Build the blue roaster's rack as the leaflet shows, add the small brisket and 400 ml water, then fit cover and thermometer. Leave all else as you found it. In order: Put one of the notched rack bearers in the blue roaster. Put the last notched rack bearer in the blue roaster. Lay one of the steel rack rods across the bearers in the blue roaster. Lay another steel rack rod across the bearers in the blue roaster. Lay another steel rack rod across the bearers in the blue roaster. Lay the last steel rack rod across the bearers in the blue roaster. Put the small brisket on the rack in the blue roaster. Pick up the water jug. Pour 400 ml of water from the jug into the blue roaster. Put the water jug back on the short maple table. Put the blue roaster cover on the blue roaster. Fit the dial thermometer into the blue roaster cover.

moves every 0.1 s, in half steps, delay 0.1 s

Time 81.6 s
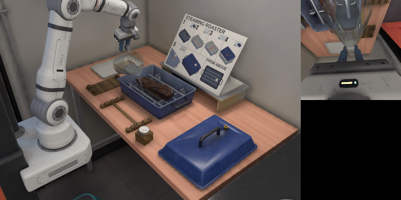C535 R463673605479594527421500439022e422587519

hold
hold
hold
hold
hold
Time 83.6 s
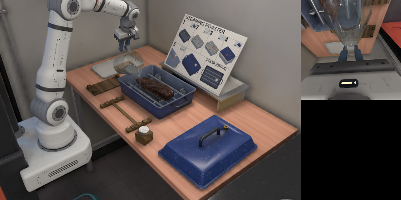C535 R463673605479594526421500439022e422587519

hold
hold
hold
hold
hold
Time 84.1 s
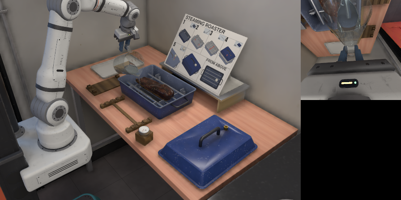C535 R463673605479594526421500439022e422587519

hold
hold
hold
hold
hold
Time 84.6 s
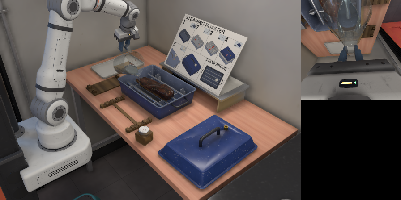C535 R463673605479594526421500439022e422587519

hold
hold
hold
hold
hold
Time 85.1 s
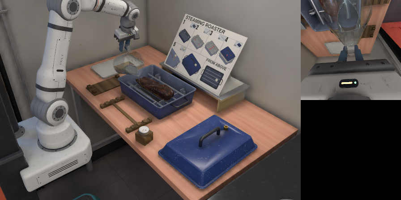C535 R463673605479594526421500439022e422587519

hold
hold
hold
hold
hold
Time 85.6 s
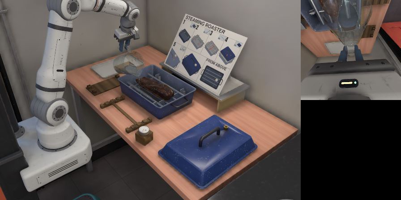C535 R463673605479594526421500439022e422587519

hold
hold
hold
hold
hold
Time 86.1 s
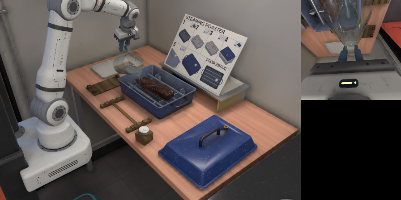C535 R463673605479594526421500439022e422587519

hold
hold
hold
hold
hold
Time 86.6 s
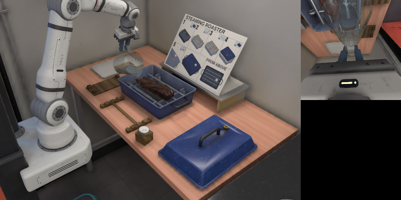C535 R463673605479594526421500439022e422587519

hold
hold
hold
hold
hold
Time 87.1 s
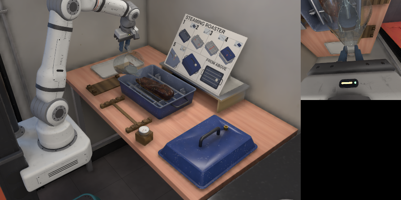C535 R463673605479594526421500439022e422587519

hold
hold
hold
hold
hold
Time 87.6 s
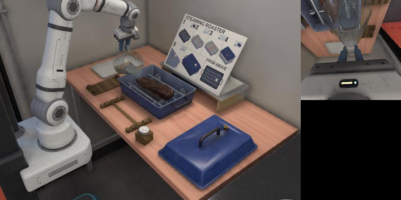C535 R463673605479594526421500439022e422587519

hold
hold
hold
hold
hold
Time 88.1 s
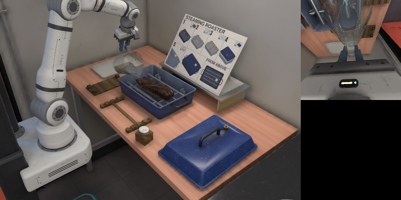C535 R463673605479594526421500439022e422587519

hold
hold
hold
hold
hold
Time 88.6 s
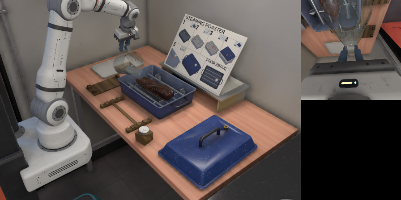C535 R463673605479594526421500439022e422587519

hold
hold
hold
hold
hold
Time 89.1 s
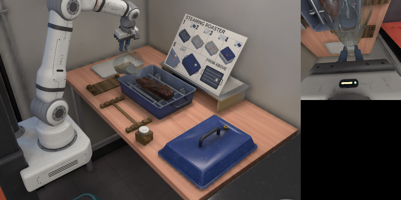C535 R463673605479594526421500439022e422587519

hold
hold
hold
hold
hold
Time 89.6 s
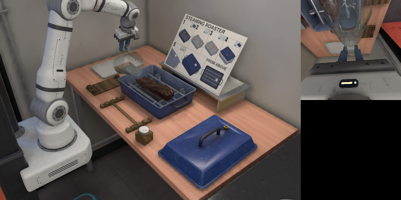C535 R463673605479594526421500439022e422587519

hold
hold
hold
hold
hold
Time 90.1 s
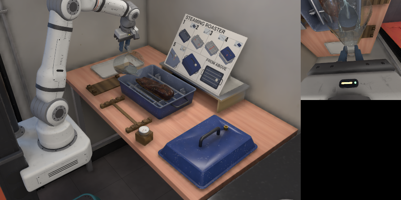C535 R463673605479594526421500439022e422587519

hold
hold
hold
hold
hold
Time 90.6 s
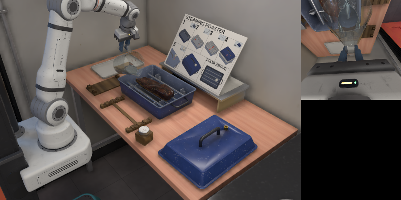C535 R463673605479594526421500439022e422587519

hold
hold
hold
hold
hold
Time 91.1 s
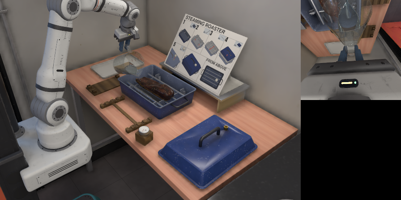C535 R463673605479594526421500439022e422587519

hold
hold
hold
hold
hold
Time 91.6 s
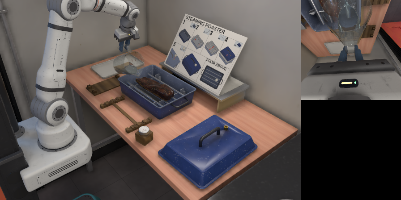C535 R463673605479594526421500439022e422587519

hold
hold
hold
R500488493
R500480486
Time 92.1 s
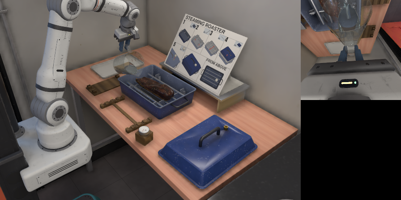C535 R463673605479594526421500439022e422587519

R501480474502496501500
R501488467502494501500
R503492463500494500500
R502498465500496500500
R505502472505496503500
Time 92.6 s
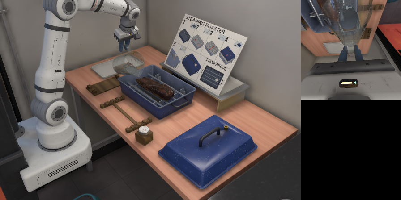C535 R463670598478594526423500436022e420585515

R508504481508498506500
R509502487510500507500
R508500488509500508500
R509500487509500508500
R511502488509500508500
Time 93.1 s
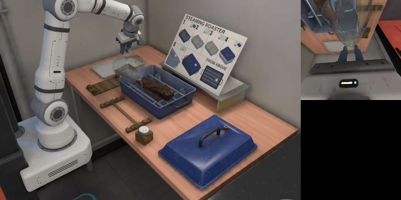C535 R465671593471590533424500435022e421585512

R510502490512500508500
R508502488512500508500
R509504487509500508500
R511504488509500508500
R511504488510500510500
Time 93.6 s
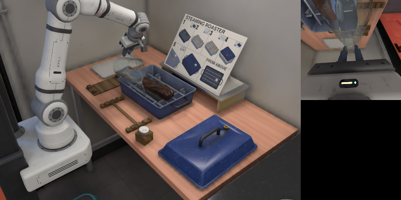C535 R468672591464584542424500435022e424585510

R509502487509500508500
R506500492507500505500
R502500497
hold
hold
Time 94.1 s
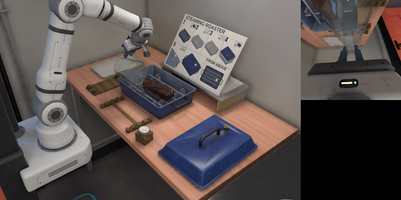C535 R469673589461579546424500435022e426586510

hold
hold
hold
hold
hold
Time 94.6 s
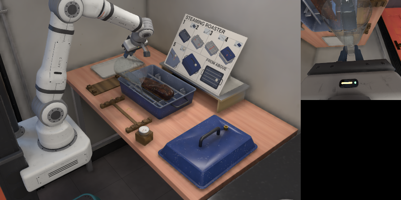C535 R469673589461579546424500435022e426586510

hold
hold
hold
hold
hold
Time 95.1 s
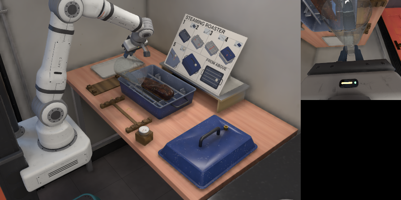C535 R469673589461579546424500435022e426586510

hold
hold
R495496504497500498500
R490492510490500493500
R483490518483500486500
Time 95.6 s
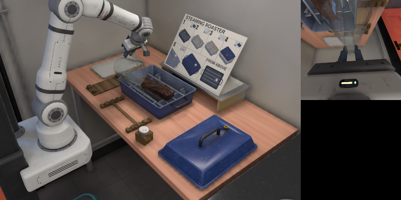C535 R469673589462581545424500435022e426586510

R480488523479500481500
R478488526477500480500
R478492526475500480500
R479496524474500478500
R480498523474500478500
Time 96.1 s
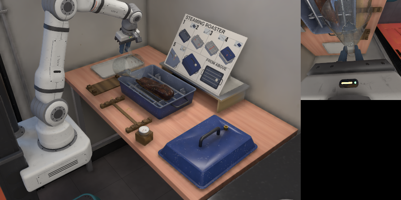C535 R463671595477594526424499435022e420585513

R481498521474500478500
R485502519476500479500
R490502510485500487500
hold
R501498498
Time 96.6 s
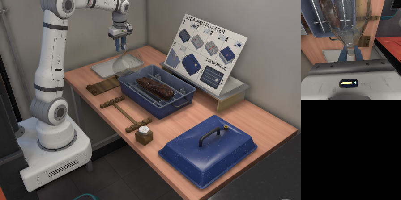C535 R460671600494600507424500435022e417586519

hold
hold
hold
hold
hold
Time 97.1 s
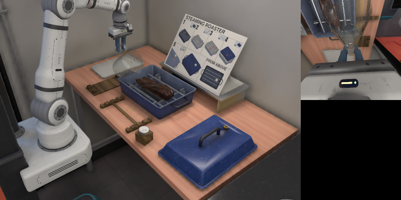C535 R460671600493599508424500435022e417586519

R500498500498500499500
hold
hold
hold
hold
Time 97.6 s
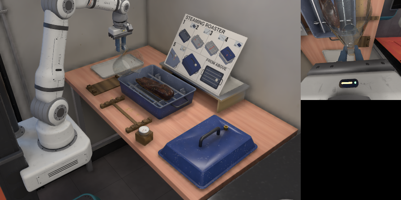C535 R460671600494600507424500435022e417586519

hold
hold
hold
hold
hold
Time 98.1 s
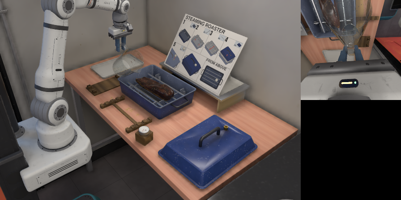C535 R460671600494600507424500435022e417586519

hold
hold
hold
hold
hold
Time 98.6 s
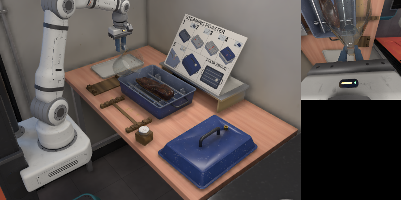C535 R460671600494600507424500435022e417586519

hold
hold
hold
hold
hold
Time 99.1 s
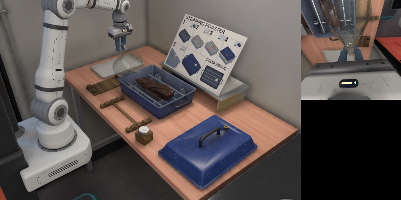C535 R460671600494600507424500435022e417586519

hold
hold
hold
hold
hold
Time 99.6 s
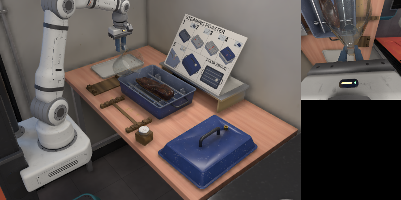C535 R460671600494600507424500435022e417586519

hold
hold
hold
hold
R497502501493500493500
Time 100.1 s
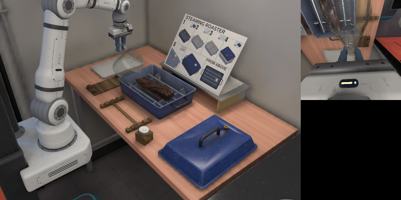C535 R460671600494600507424500435022e417586519

R496508502485500487500
R494512505478498483500
R495514507474500478500
R495514507471500475500
R493514507471500475500
